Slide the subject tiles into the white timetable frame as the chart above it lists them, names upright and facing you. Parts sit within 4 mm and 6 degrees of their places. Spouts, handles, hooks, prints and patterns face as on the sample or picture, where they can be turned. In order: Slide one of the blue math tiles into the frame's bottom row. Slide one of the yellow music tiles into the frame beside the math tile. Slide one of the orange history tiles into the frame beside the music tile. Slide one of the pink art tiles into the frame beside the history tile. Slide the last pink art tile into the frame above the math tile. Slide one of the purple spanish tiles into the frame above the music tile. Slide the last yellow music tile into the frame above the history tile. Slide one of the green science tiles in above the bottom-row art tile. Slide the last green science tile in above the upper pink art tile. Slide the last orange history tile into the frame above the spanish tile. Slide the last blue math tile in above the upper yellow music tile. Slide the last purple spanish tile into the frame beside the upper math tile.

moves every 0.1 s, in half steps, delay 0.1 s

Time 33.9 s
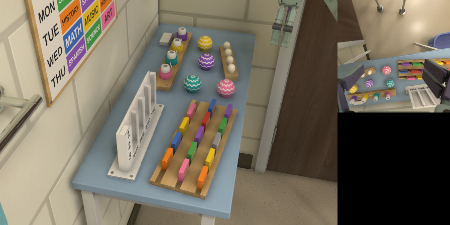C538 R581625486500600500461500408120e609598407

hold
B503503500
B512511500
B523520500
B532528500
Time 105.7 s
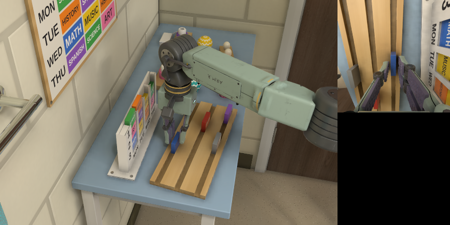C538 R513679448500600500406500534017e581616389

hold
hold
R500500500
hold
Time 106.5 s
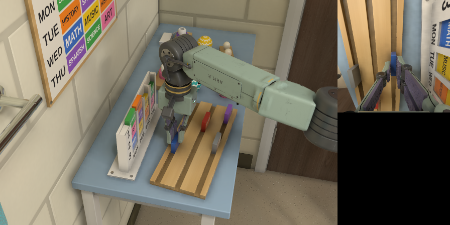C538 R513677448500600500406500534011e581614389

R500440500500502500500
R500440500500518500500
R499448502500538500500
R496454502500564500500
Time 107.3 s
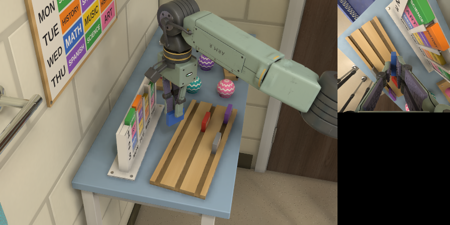C538 R511655450500600500453500588011e579610393

R480462518500604500500
R478464521500604500500e475490529
R477466523500604500500e477478533
R476470525500602500500
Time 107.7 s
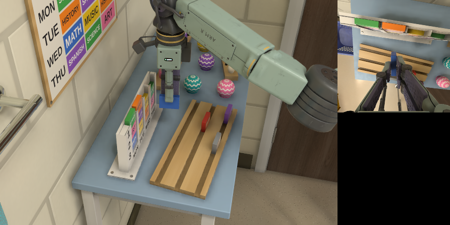C538 R507646454500600500529500596011e574608399

R472474527500602500500
R468478529500604500500
R470482530499602502500e476490539
R468488532501602503500e480482540
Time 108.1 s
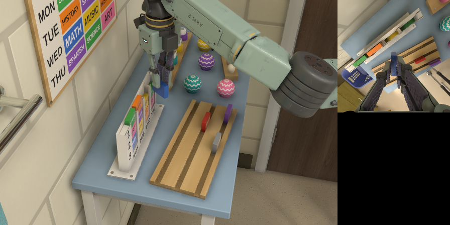C538 R500641460501600500587499549011e567607408

R466496532502598501500e477494540
R466508532500580500500
R470514530499558502500
R478522521499532502500
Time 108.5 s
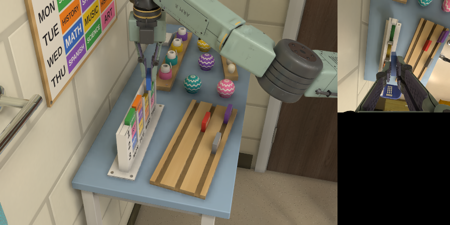C538 R493641467500600500599500486011e562607416

R488524511500512500500
R495516504
hold
R500500500
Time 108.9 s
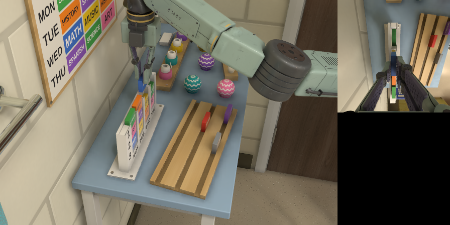C538 R491645469500600500597500477011e561609418

hold
R500502500
R501508498
R501518498
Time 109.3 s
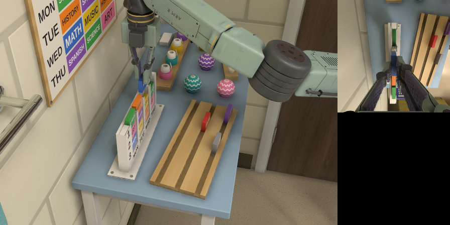C538 R491645469500600500597500477011e561609417

R500526500
R500530500
R500528500
R500524500502500501518
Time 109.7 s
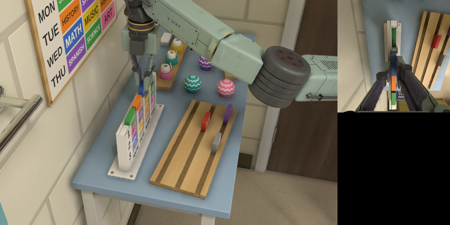C538 R491651469500600500597500477011e561612416

R500516500
R500506500500500500500
R500500500
hold
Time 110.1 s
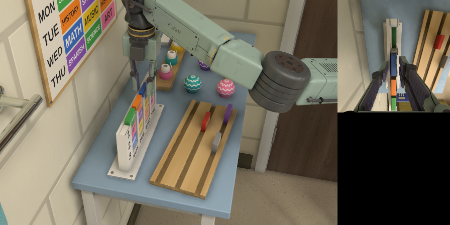C538 R491653469500600500597500477029e561613415

hold
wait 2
R504486501
R511474502
R534472507
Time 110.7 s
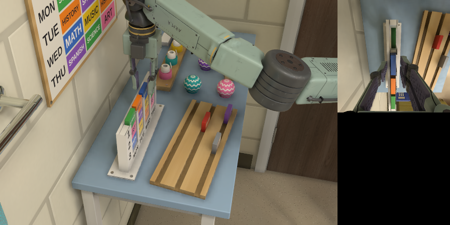C538 R492651469500600500597500477029e561612415

R563478511500502500500
R584496512500504500500
R595514514500504500500
R600524518501504498500e533496455
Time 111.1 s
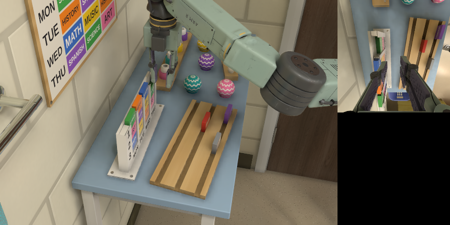C538 R508649472499600500597501475029e567611406

R601530519499506497500e540478460
R602532517499506497500
R601536516501506498500
R595538517501506498500
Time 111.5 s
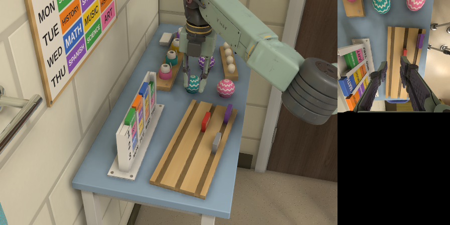C538 R530656475499600500596501471029e575609398

R594544516501506498500
R585552515501506498500
R571558513499506497500
R545550509
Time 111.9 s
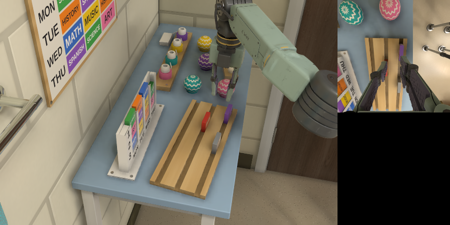C538 R548667478499600499594501467029e577612393

R521536505502502497500
R507518500
hold
R500500500500500500500
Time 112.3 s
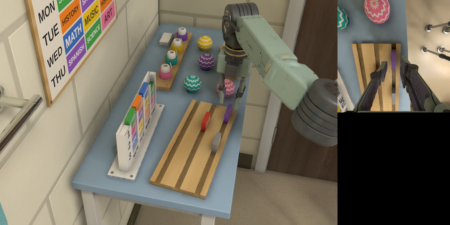C538 R551672479500600500594500466029e577614392

hold
R500502500
R500514500
R500526500
R500530500
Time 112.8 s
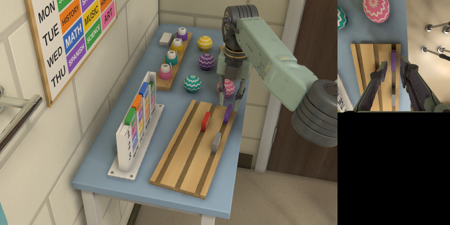C538 R551675479500600500594500466029e577616392

R500528500500500500471
R500520500
hold
R500502500
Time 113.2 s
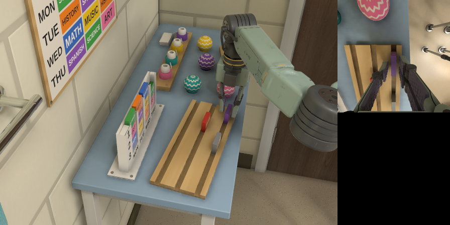C538 R551679479500600500594500466017e577618392

hold
hold
hold
hold
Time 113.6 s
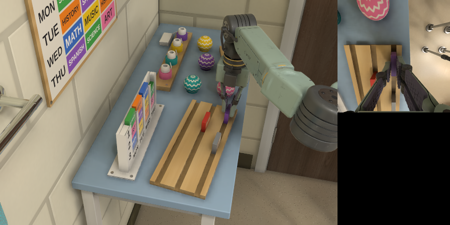C538 R551679479500600500594500466011e577618392

R500486500
R500470500
R500450500
R500434500500496500500
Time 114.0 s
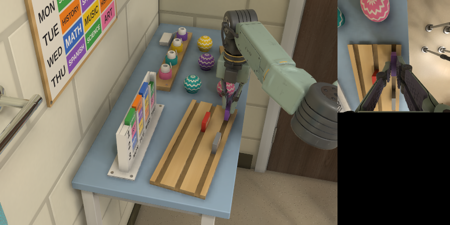C538 R551673479500600500594500466011e577615392

R497432501500480500500
R490436500498462499500
R477446501498438499500
R466452503500418500500e505456518
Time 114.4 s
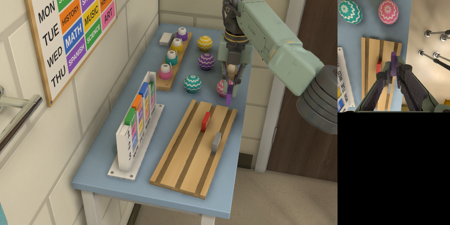C538 R548659479500600500600500493011e579605395

R456460504502408501500e493480517
R452466503500404500500e491480520
R447472503500402500500e484490523
R446474504499402502500e484488523
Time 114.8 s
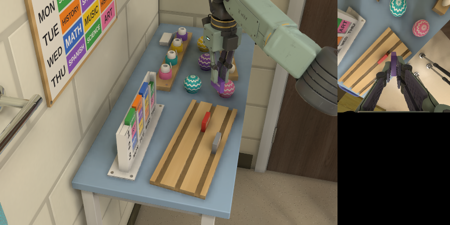C538 R538651480501600500580500560011e577601399

R443476505499402502500e480492525
R442478504499402502500e481492528
R442480504501402503500e484492527
R442480504499400502500e480498530
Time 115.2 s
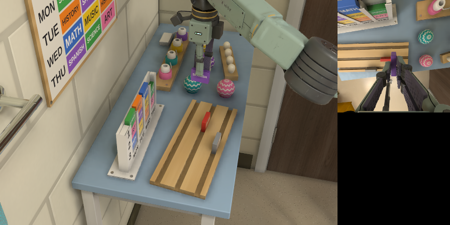C538 R526646481500600500519500598011e573599405

R442480504500400500500e480492532
R441482505500402500500e485486533
R442482504499402502500e479498534
R441484505499400502500e477500537
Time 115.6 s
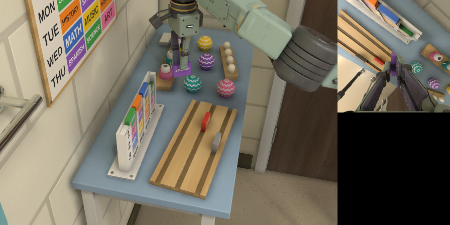C538 R513642481501600500447500585011e568598413

R441488505499404502500
R439490504501408503500
R442500504501426503500
R444510503499446502500
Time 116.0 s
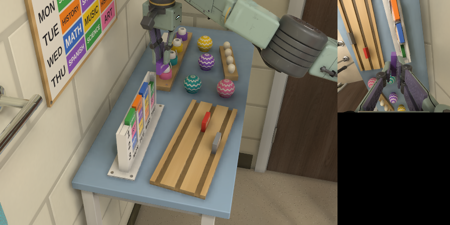C538 R500640482501600500407500536011e564596421

R461522504499470502500
R481526504
R493518500
hold
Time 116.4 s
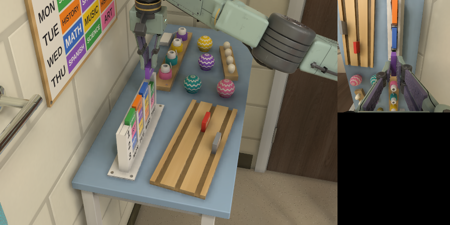C538 R494645483500600500403500523011e562598425

hold
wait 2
R500508500
R500518500
R498528499
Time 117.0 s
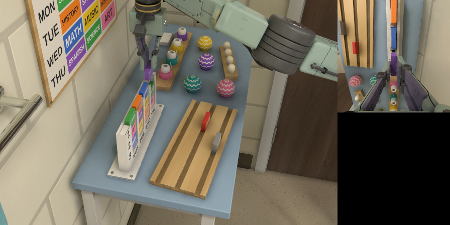C538 R494645483500600500403500523011e562598425

R498530499
R500530500
R501526498500500500518
R501516498
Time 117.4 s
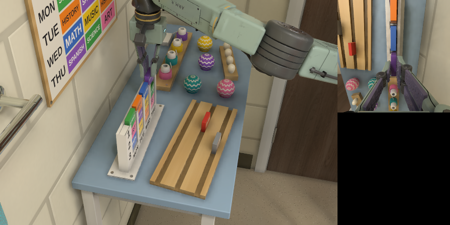C538 R494652483500600500403500523011e561602423

R500506500
hold
hold
hold
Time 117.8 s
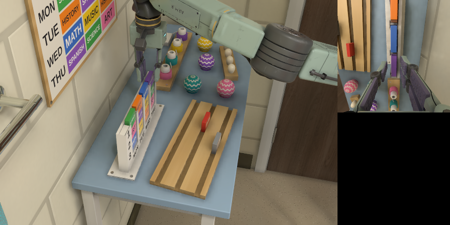C538 R494654483500600500403500523029e561602423

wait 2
R504486501
R511468498500500500540
R535448492500500500540
R558438486500500500540e525486464
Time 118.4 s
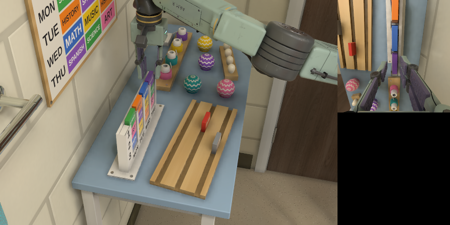C538 R496649482500600500403500523031e564598421

R576438482500500500540e531490451
R588446478501500498540
R592454476499500497540
R588460478498500499540
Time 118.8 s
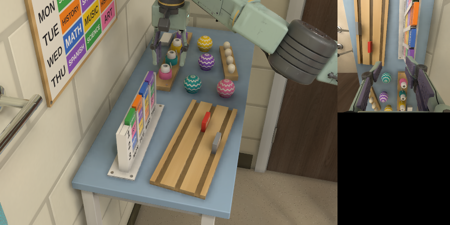C538 R513636478499600500403499523063e573594410

R566474485498500499540
R544484489499500497540e513506477
R521494495501500496535e499516487
R506500499501500498500e498508496
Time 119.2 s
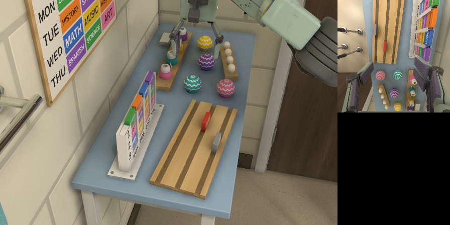C538 R526631475499600500403499523098e577593404

hold
hold
hold
hold
